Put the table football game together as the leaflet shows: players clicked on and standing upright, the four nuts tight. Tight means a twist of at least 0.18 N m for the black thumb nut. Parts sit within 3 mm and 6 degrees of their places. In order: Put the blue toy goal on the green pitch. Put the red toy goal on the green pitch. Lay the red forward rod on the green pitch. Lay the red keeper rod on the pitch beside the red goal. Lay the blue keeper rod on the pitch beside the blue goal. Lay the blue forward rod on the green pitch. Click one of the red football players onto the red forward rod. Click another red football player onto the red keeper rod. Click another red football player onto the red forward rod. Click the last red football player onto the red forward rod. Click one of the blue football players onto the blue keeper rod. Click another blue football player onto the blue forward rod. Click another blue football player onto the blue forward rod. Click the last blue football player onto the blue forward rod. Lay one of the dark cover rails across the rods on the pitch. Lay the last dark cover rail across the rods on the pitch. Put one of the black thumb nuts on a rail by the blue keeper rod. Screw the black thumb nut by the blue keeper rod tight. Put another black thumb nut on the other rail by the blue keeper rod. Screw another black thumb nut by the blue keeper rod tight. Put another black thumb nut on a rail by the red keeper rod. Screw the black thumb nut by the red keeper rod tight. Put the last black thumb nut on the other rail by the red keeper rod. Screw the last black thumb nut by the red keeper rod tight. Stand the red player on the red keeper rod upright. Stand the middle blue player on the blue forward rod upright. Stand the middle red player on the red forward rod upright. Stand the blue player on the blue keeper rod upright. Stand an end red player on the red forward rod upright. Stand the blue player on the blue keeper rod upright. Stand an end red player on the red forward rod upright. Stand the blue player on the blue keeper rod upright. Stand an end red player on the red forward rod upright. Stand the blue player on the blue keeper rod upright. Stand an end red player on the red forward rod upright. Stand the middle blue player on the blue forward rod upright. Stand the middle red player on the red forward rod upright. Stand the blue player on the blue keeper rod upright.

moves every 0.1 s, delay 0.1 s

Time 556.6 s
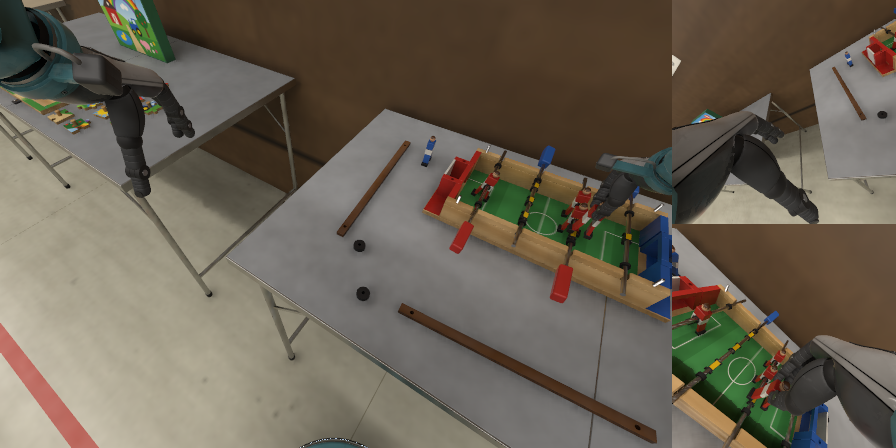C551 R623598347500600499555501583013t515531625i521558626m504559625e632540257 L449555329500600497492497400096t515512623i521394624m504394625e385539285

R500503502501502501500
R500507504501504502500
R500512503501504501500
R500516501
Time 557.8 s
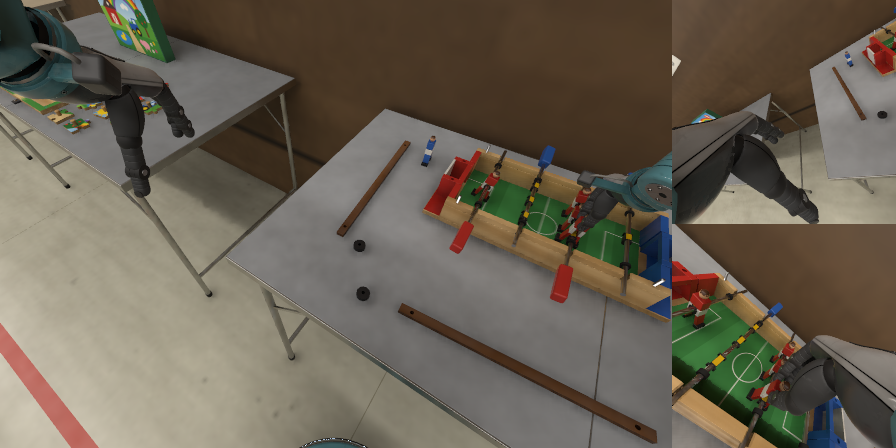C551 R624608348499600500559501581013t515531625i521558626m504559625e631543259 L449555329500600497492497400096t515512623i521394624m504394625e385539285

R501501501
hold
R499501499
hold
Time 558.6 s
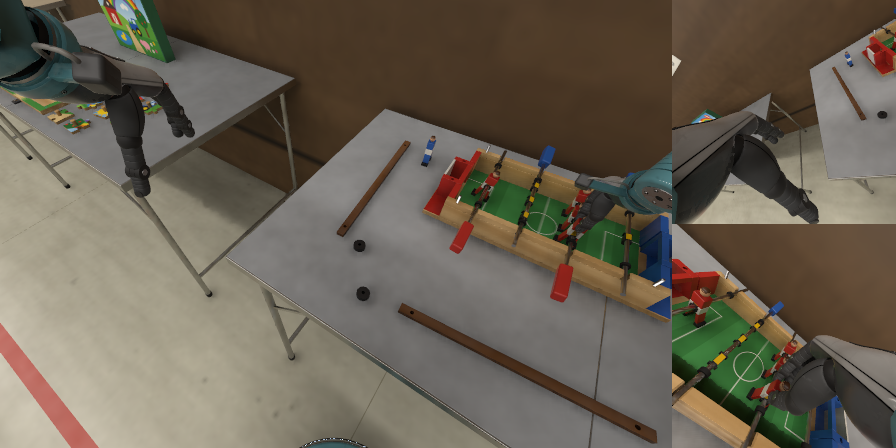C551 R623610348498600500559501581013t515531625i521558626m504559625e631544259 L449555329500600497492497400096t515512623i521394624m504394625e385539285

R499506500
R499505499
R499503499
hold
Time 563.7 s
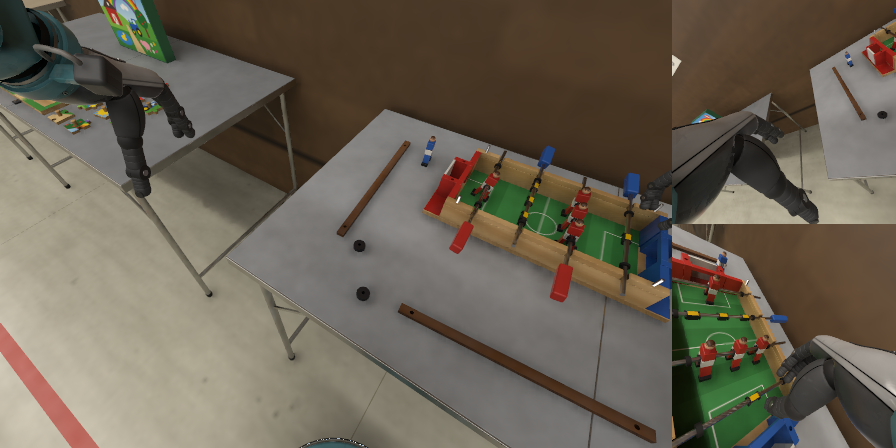C551 R654601346499600500502500600034t515522625i521571625m504571626e632542256 L449555329500600497492497400096t515512623i521394624m504394625e385539285

hold
hold
R500500500500500500500
R500500500
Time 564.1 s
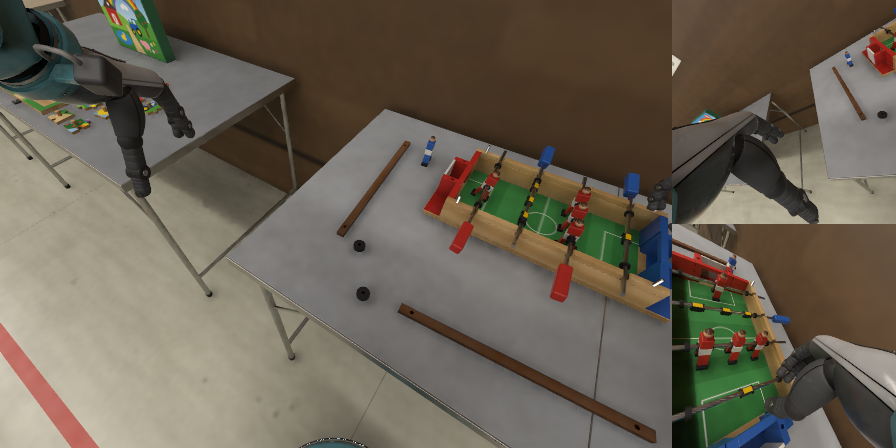C551 R656601346500600500497500600034t515522625i521571625m504571626e632542257 L449555329500600497492497400096t515512623i521394624m504394625e385539285

hold
B499496500
B497488501
B495479501
B493471501
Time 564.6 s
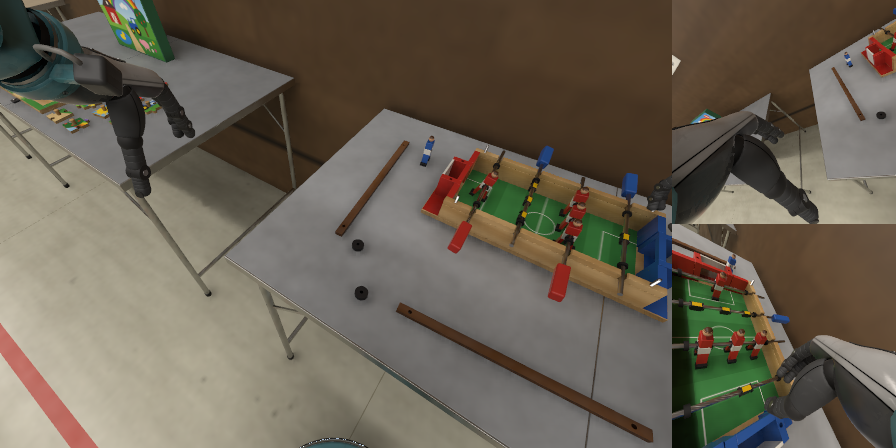C551 R656601346500600499497501600034t515522625i521571625m504571626e634542256 L449555329500600497492497400096t515512623i521394624m504394625e387539284

B491463501
B490457502
B488451502
B487445502
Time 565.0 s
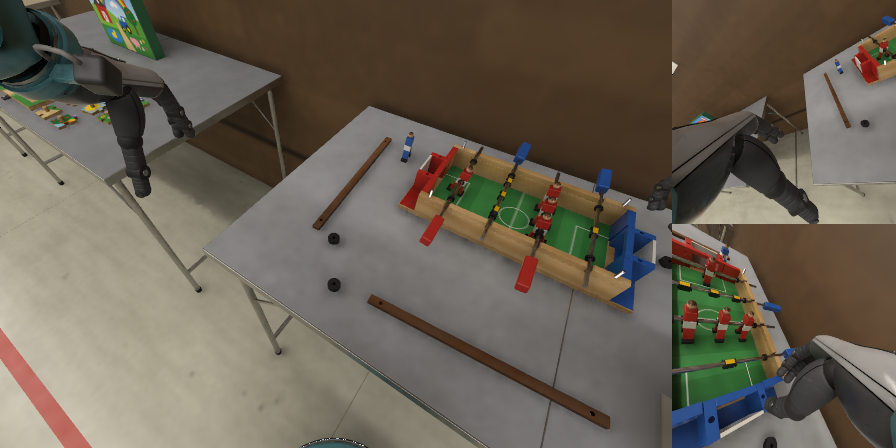C551 R656601346500600499497501600034t515522625i521571625m504571626e632542256 L449555329500600497492497400096t515512623i521394624m504394625e385539285

B486441502
B485438503
B484436503
B484434503
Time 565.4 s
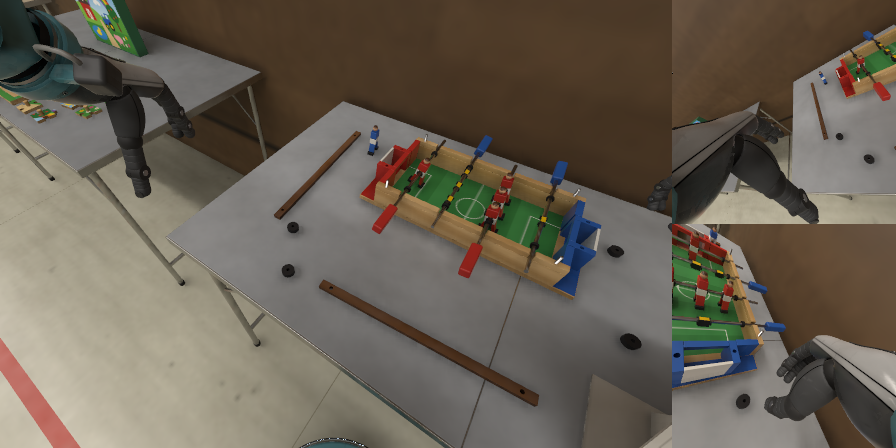C551 R656601346500600499497501600034t515522625i521571625m504571626e632542257 L449555329500600497492497400096t515512623i521394624m504394625e385539285

B484434502
B484435502
B485437503
B486440503
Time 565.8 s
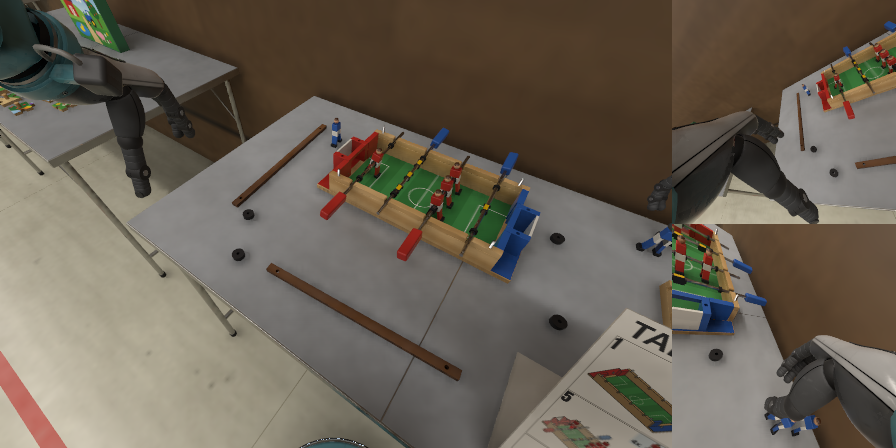C551 R655601346500600499497501600034t515522625i521571625m504571626e635542256 L449555329500600497492497400096t515512623i521394624m504394625e388539283

B487444502
B488449502
B489455502
B490462501
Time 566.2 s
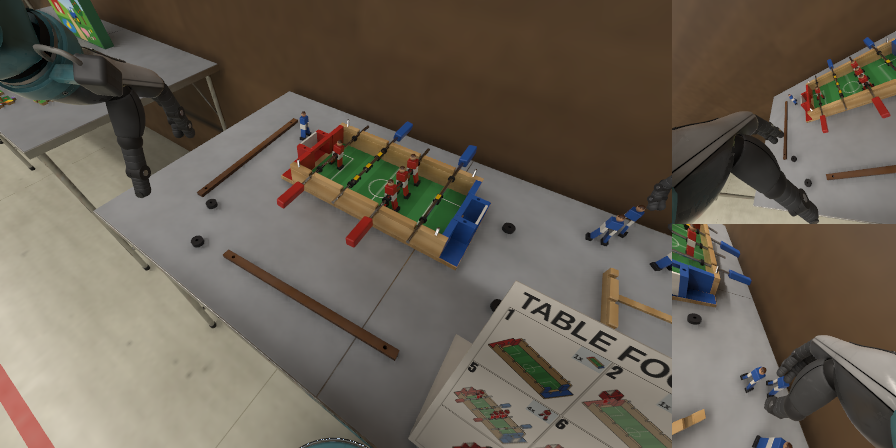C551 R655601346500600500497500600034t515522625i521571625m504571626e632542257 L449555329500600497492497400096t515512623i521394624m504394625e384539285

B492470501
B495477501
B497485501
B498493500
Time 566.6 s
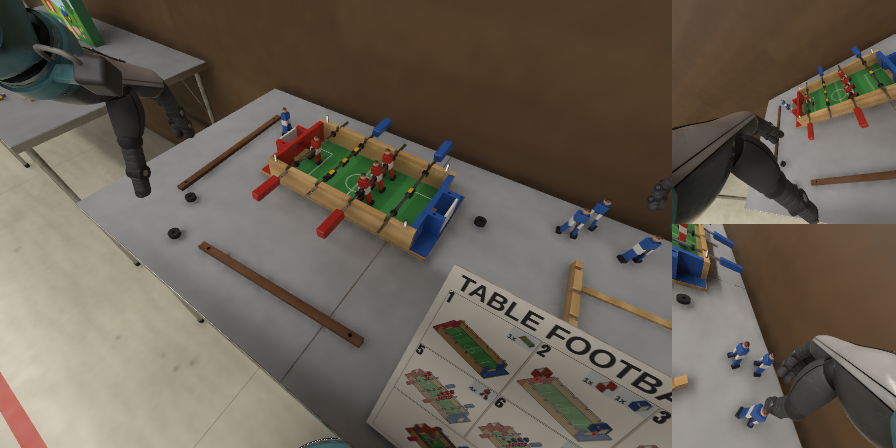C551 R655601346500600500497500600034t515522625i521571625m504571626e632542257 L449555329500600497492497400096t515512623i521394624m504394625e385539285

hold
hold
hold
hold
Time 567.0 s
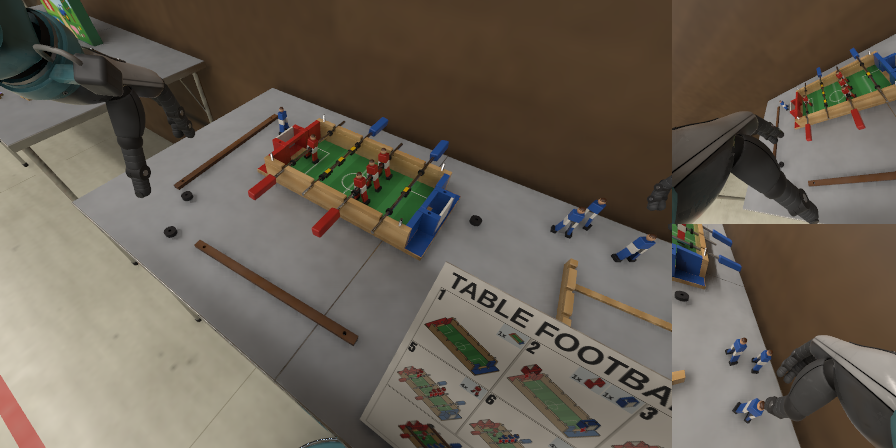C551 R656601346500600499497501600034t515522625i521571625m504571626e632542257 L449555329500600497492497400096t515512623i521394624m504394625e385539285

hold
hold
hold
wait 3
R502510496
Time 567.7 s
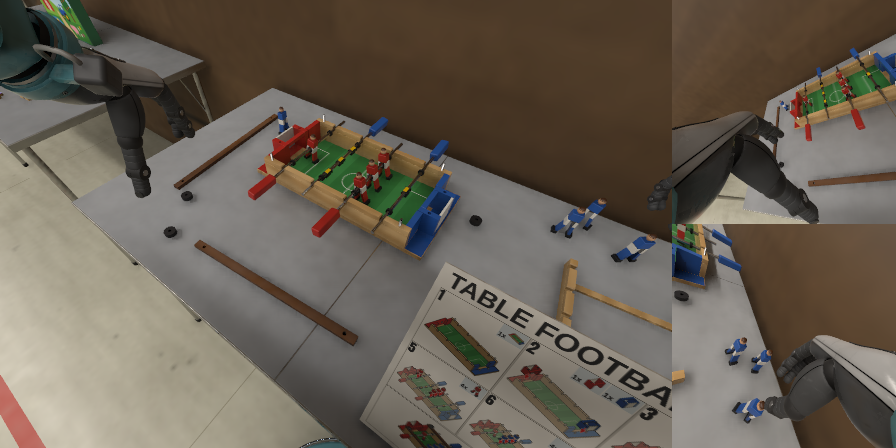C551 R656601346500600500497500600034t515522625i521571625m504571626e632542257 L449555329500600497492497400096t515512623i521394624m504394625e385539285

R504521493500501500500
R504530492
R503532494
R501527497
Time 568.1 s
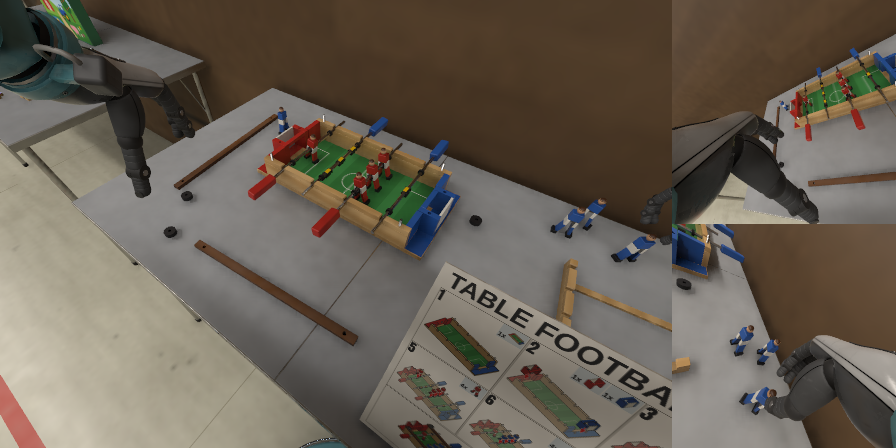C551 R657612343500600499498501600034t515522625i521571625m504571626e632547256 L449555329500600497492497400096t515512623i521394624m504394625e385539285

R500519499
R500510500
hold
hold
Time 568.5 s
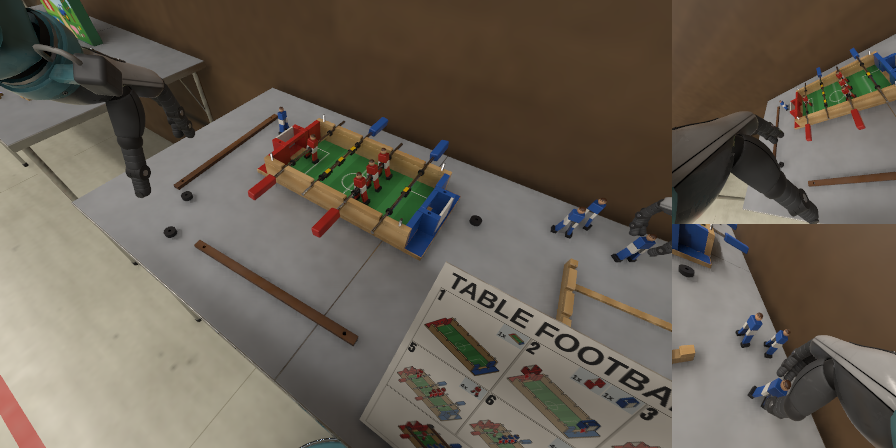C551 R657617343500600500498500600034t515522625i521571625m504571626e631549257 L449555329500600497492497400096t515512623i521394624m504394625e385539285

hold
Rt500506500i500496500m500495500
hold
Rt500505500i500496500m500494500
Rt500505500i500496500m500494500
Rt500505500i500496500m500494500
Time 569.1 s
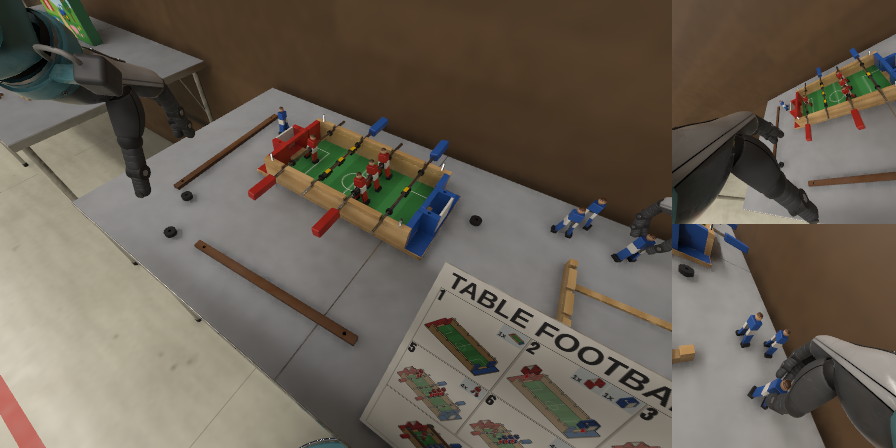C551 R657617343500600499498500600021t515529625i521566625m504564626e631549257 L449555329500600497492497400096t515512623i521394624m504394625e385539285

Rt500505500i500496500m500494500
Rt500505500i500496500m500494500
Rt500500499i500496500m500500499
Rt500504499i500499500m500498499
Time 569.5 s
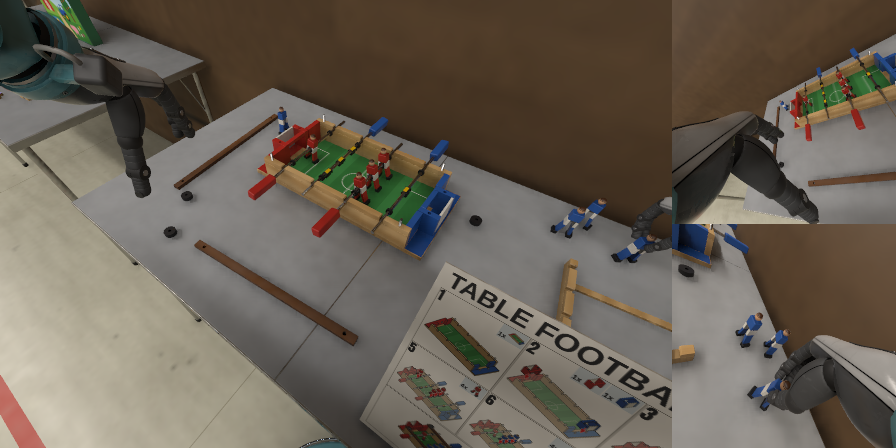C551 R657617343500600500498500600015t516531625i521562625m504560627e631549257 L449555329500600497492497400096t515512623i521394624m504394625e385539285

Rt500511497i500496499m500496498
Rt501517495i500493497m500493498
Rt501517494i500491496m500493497
R497495501501501500500i499490497m500492497
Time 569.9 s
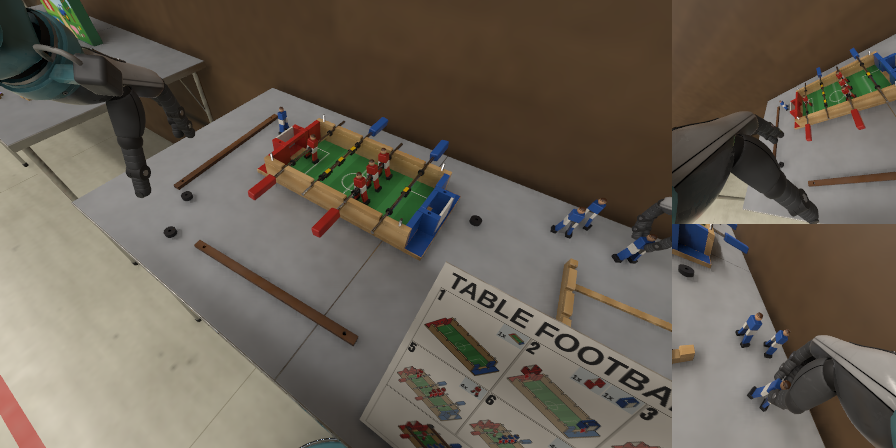C551 R657617343500600500498500600013t516533624i521562625m504560626e631549257 L449555329500600497492497400096t515512623i521394624m504394625e385539285

R491484503501502500500t501516495
R479477507500504500500
R461478513500506500500
R448482517500508500500
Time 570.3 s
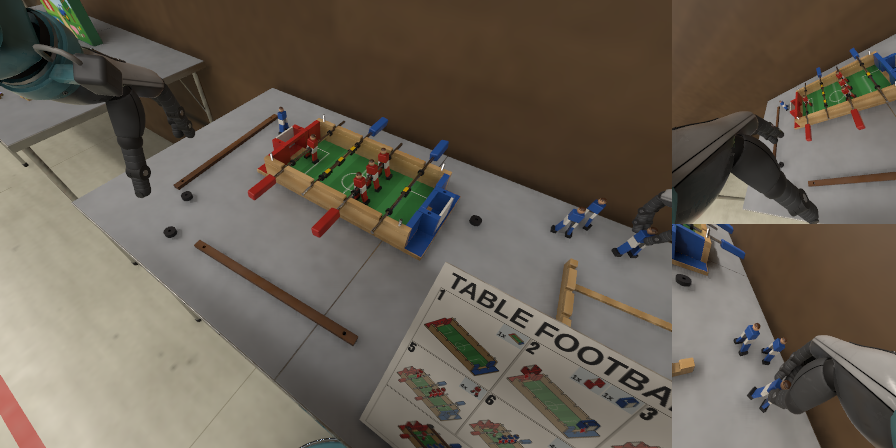C551 R648610346500600500503500600013t516533624i520561625m504560626e633544254 L449555329500600497492497400096t515512623i521394624m504394625e385539285

R442485519500509500500e499489507
R440487520500510500500
R439488520500510501500
R439488520500510501500
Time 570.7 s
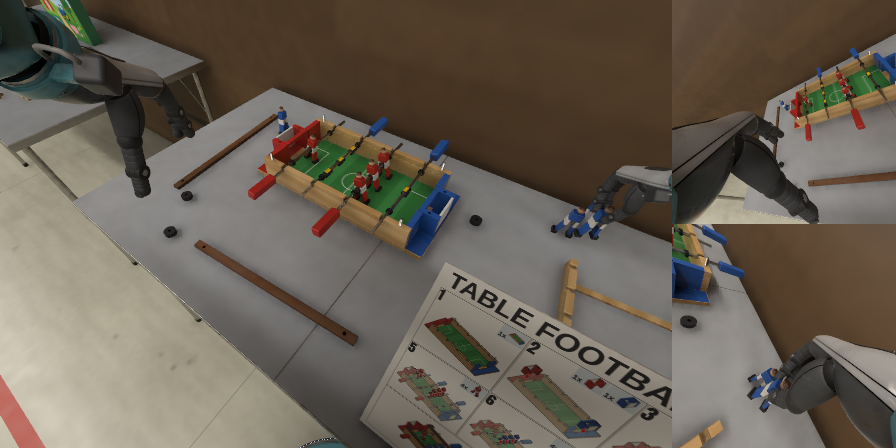C551 R626604352501600500515500599013t516533624i520561625m504560626e631541259 L449555329500600497492497400096t515512623i521394624m504394625e385539285

R440488520500510500500
R439488520500510500500
R439488520500510500500e474498538
R439488520500510500500e469497540
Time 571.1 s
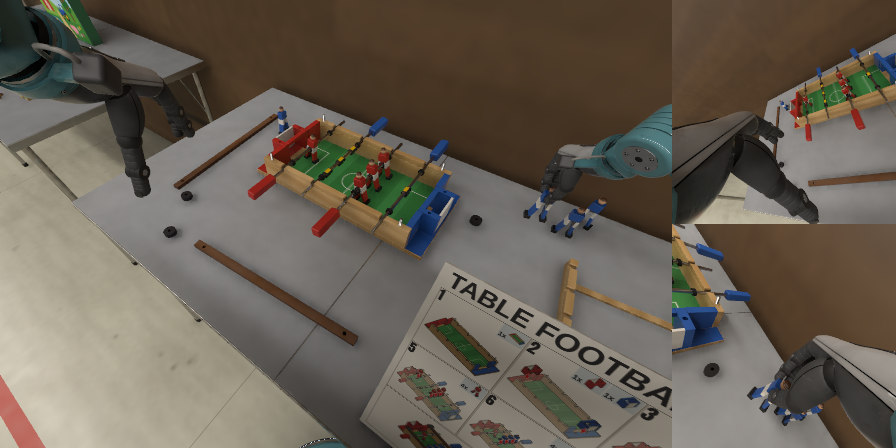C551 R600599361500600500529500596013t516533624i520561625m504560626e622542273 L449555329500600497492497400096t515512623i521394624m504394625e385539285

R440488520500510500500e464498540
R440489519500510500500e459499539
R439488520500510500500e454497537
R439489520500509500500e448497535
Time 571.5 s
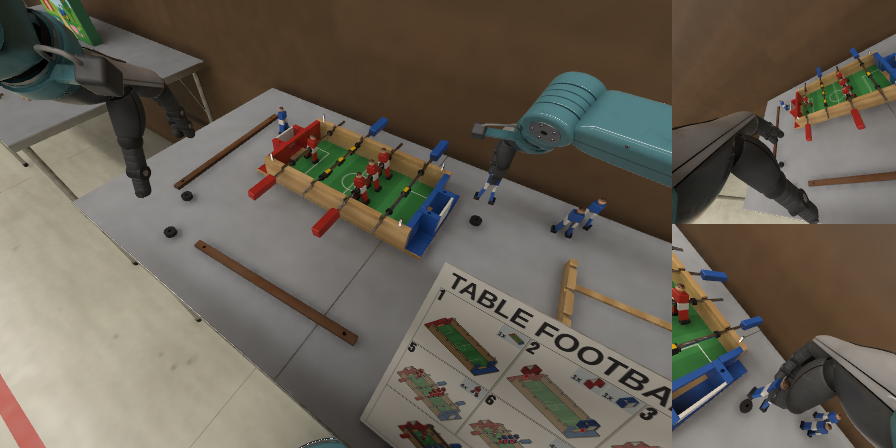C551 R575595369500600500543500590013t516533624i520561625m504560626e605541290 L449555329500600497492497400096t515512623i521394624m504394625e385539285

R440492519500509500500e443497532
R445497518500509500500e443499525
R452505515500508500500t500516495m501493497e445503519
R465513511501506500500e457506511
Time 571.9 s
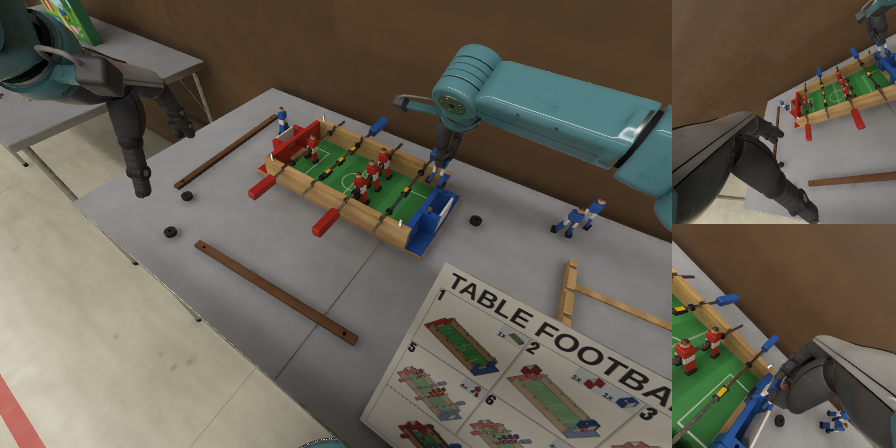C551 R550592377500600499555500584013t516533624i520561625m504560626e581541300 L449555329500600497492497400096t515512623i521394624m504394625e385539285

R480518506
R492515503501501500500
R497508501
hold
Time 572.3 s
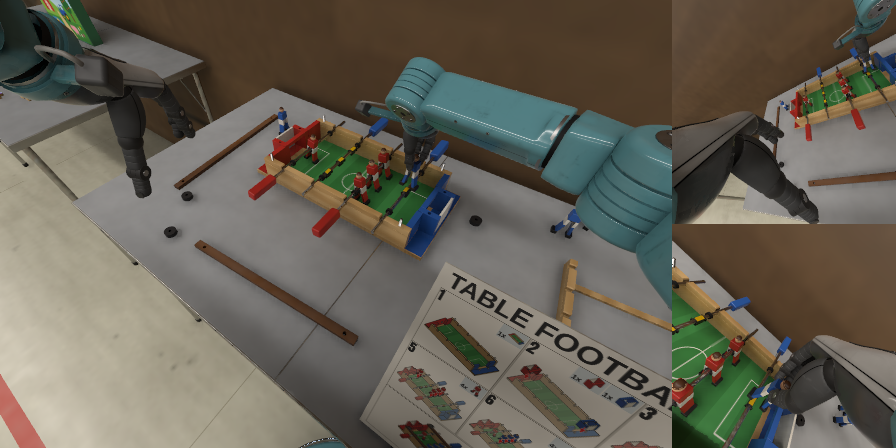C551 R542598379500600500558500581013t516533624i520561625m504560626e574544302 L449555329500600497492497400096t515512623i521394624m504394625e385539285

hold
hold
hold
R499503499501495499500
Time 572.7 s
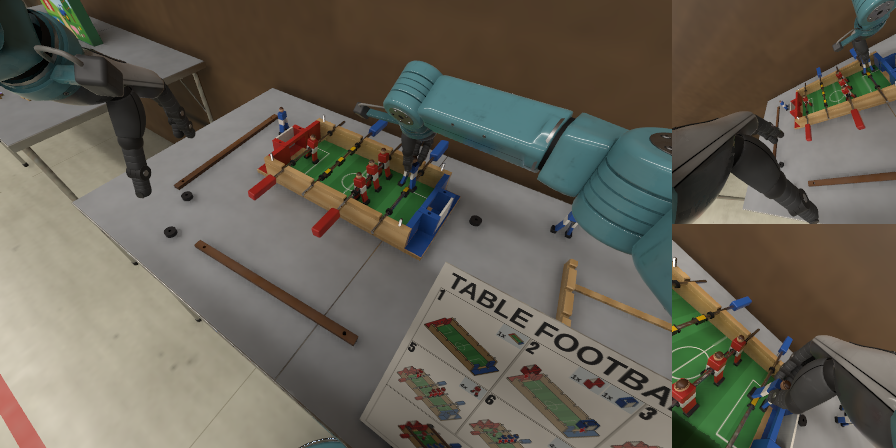C551 R542598379500600500558500581013t516533624i520561625m504560626e574544302 L449555329500600497492497400096t515512623i521394624m504394625e385539285

R498506499502491499500
R499512499502493499500
R500516500
R500516500500500500500
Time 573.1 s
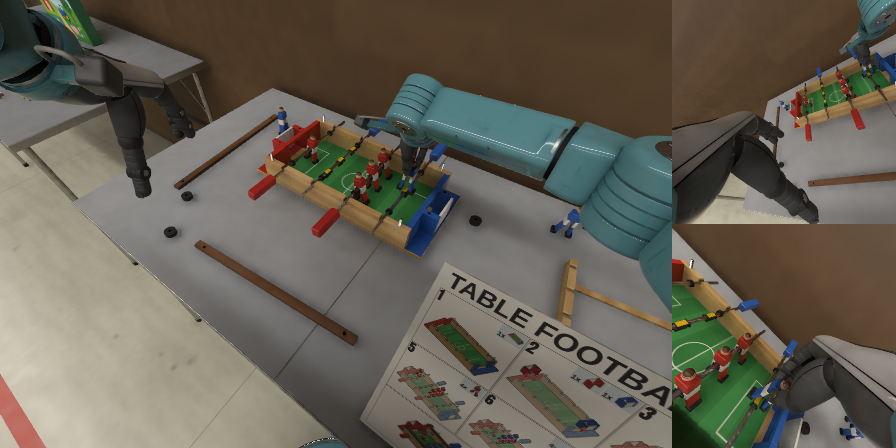C551 R542603379502600503551497586013t515533624i520561625m504560626e576546301 L449555329500600497492497400096t515512623i521394624m504394625e385539285

R500513500
R500510500
R500507500
R500504501
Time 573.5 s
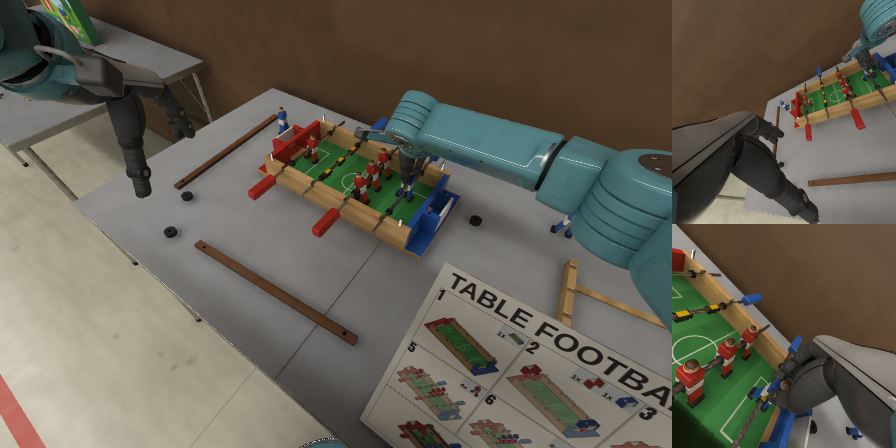C551 R542608379501600502551497586013t515533624i520561625m504560626e575549300 L449555329500600497492497400096t515512623i521394624m504394625e385539285

R501503501
R501502501
R501501501
hold
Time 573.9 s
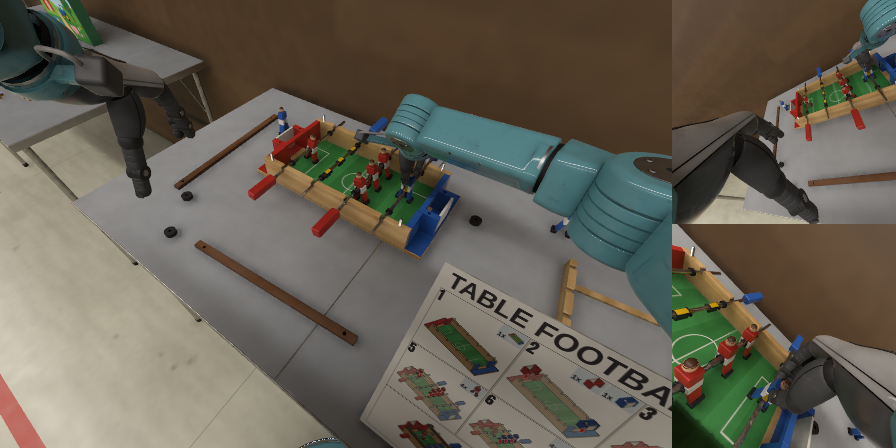C551 R542608380501600502551497586013t515533624i520561625m504560626e575549300 L449555329500600497492497400096t515512623i521394624m504394625e385539285

hold
R500500500
R499501499
R499503499
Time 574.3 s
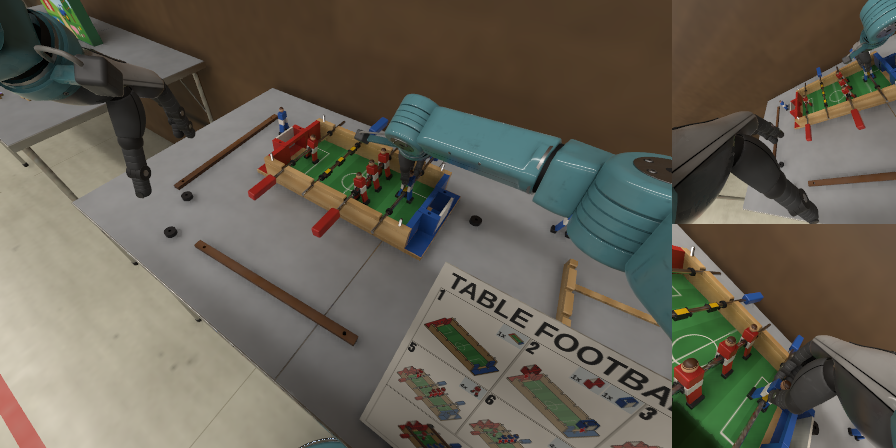C551 R542608379501600502551497586013t515533624i520561625m504560626e575549300 L449555329500600497492497400096t515512623i521394624m504394625e385539285

R499504499
R500505500
R500506500
R500506499
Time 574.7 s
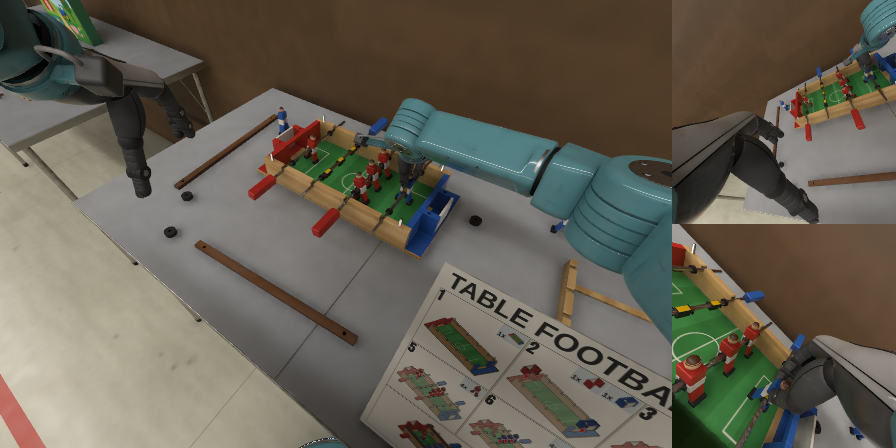C551 R542611379501600502551497586013t515533624i520561625m504560626e575550300 L449555329500600497492497400096t515512623i521394624m504394625e385539285

R499505499
R500503500
hold
R500500500
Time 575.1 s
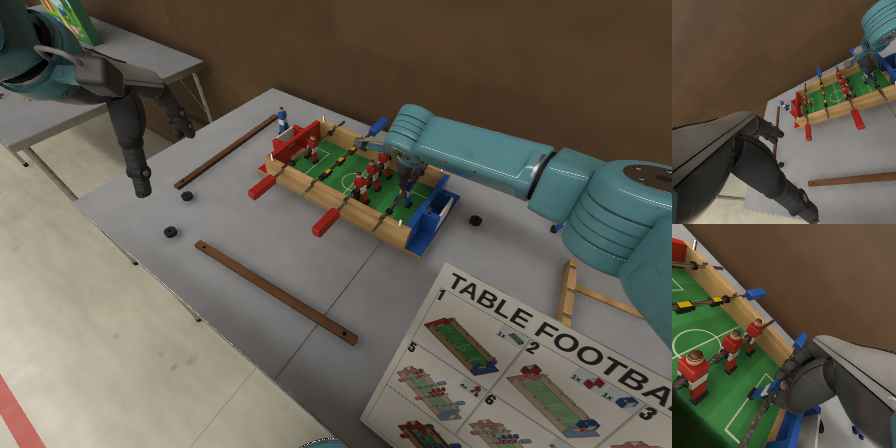C551 R542612379501600502551497586013t515533624i520561625m504560626e574551300 L449555329500600497492497400096t515512623i521394624m504394625e385539285

hold
hold
R499501500t501523492i500486494m500491496
R499503500t501524491i500485494
R499507499t501525491m500490496
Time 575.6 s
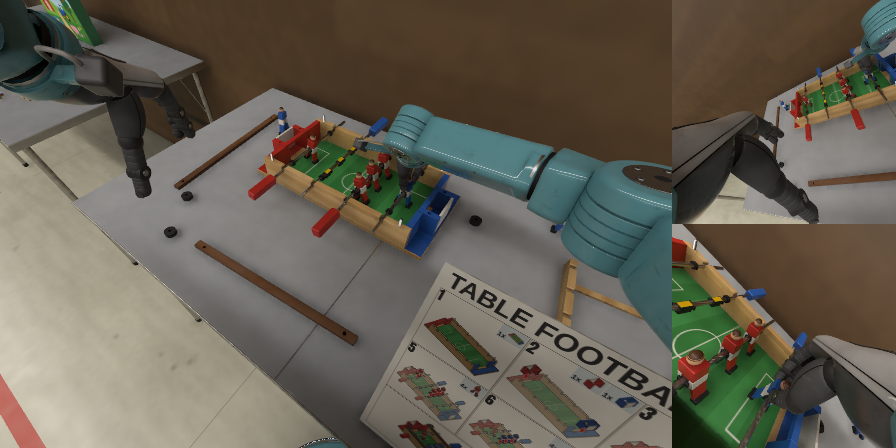C551 R542613379501600502551497586012t515533624i521560625m504560626e574551300 L449555329500600497492497400096t515512623i521394624m504394625e385539285

R500509499
R500513499
R500516499
R501516499t503525490
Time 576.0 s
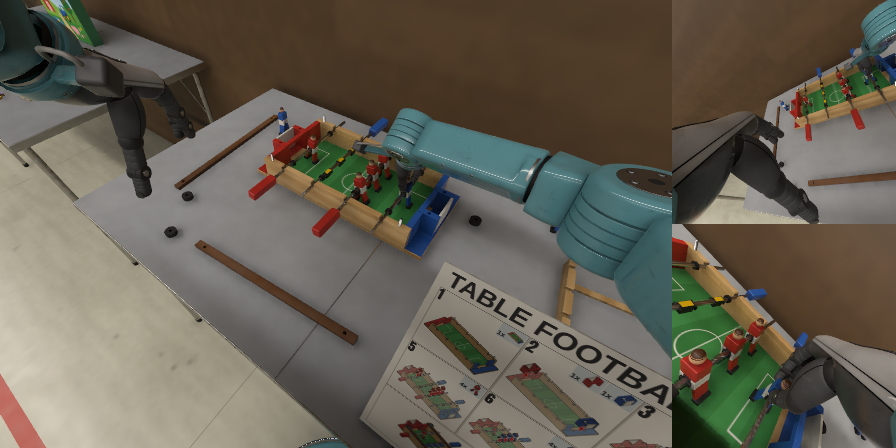C551 R541614380501600504551496586012t515533624i521560625m504559625e573552301 L449555329500600497492497400096t515512623i521394624m504394625e385539285

hold
R501509498
R501504498
R501501499e503496501
